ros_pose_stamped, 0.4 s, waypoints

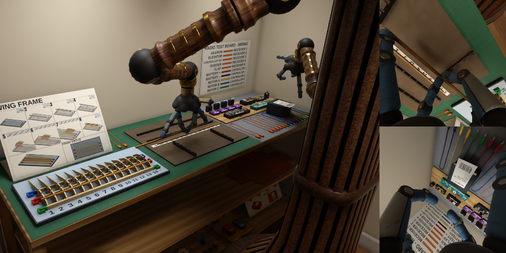R 519 -622 1008, 49 -42 -77, 42 88 -22, 37, tips 0 -29 163, 146 0 157, 0 28 163, -146 0 158. L 553 145 856, 1 0 -100, -100 -5 -1, 0, tips 0 9 177, 139 0 163, 0 -9 178, -139 0 163. Base. Camera -478 1077 1483, 67 -62 -40, -66 -75 5
right_pose: {position: {x: 0.5186, y: -0.6221, z: 1.0081}, orientation: {x: 0.172, y: 0.924, z: -0.173, w: 0.296}}
right_gripper: {position: 0.0371}
right_thumb: {thumb_x: 0.0000, thumb_y: -0.0287, thumb_z: 0.1632}
right_index: {index_x: 0.1461, index_y: -0.0001, index_z: 0.1573}
right_middle: {middle_x: 0.0001, middle_y: 0.0280, middle_z: 0.1632}
right_ring: {ring_x: -0.1458, ring_y: -0.0001, ring_z: 0.1576}
left_pose: {position: {x: 0.5530, y: 0.1448, z: 0.8559}, orientation: {x: -0.725, y: 0.688, z: -0.004, w: 0.001}}
left_gripper: {position: 0.0000}
left_thumb: {thumb_x: 0.0000, thumb_y: 0.0095, thumb_z: 0.1772}
left_index: {index_x: 0.1392, index_y: 0.0001, index_z: 0.1631}
left_middle: {middle_x: 0.0005, middle_y: -0.0090, middle_z: 0.1777}
left_ring: {ring_x: -0.1391, ring_y: -0.0002, ring_z: 0.1633}
base: {forward: 0.0000, left: 0.0000, turn_left: 0.000}

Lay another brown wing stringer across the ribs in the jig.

right_pose: {position: {x: 0.5185, y: -0.6215, z: 1.0084}, orientation: {x: 0.172, y: 0.924, z: -0.173, w: 0.295}}
right_gripper: {position: 0.0372}
right_index: {index_x: 0.1463, index_y: -0.0001, index_z: 0.1570}
right_middle: {middle_x: 0.0002, middle_y: 0.0281, middle_z: 0.1632}
right_ring: {ring_x: -0.1458, ring_y: -0.0001, ring_z: 0.1577}
left_pose: {position: {x: 0.5499, y: 0.3016, z: 0.8555}, orientation: {x: -0.719, y: 0.695, z: -0.002, w: 0.001}}
left_gripper: {position: 0.0001}
left_thumb: {thumb_x: 0.0000, thumb_y: -0.0185, thumb_z: 0.1561}
left_index: {index_x: 0.1323, index_y: 0.0001, index_z: 0.1682}
left_middle: {middle_x: 0.0003, middle_y: 0.0317, middle_z: 0.1415}
left_ring: {ring_x: -0.1322, ring_y: -0.0002, ring_z: 0.1683}
base: {forward: 0.0000, left: -0.0001, turn_left: 0.000}
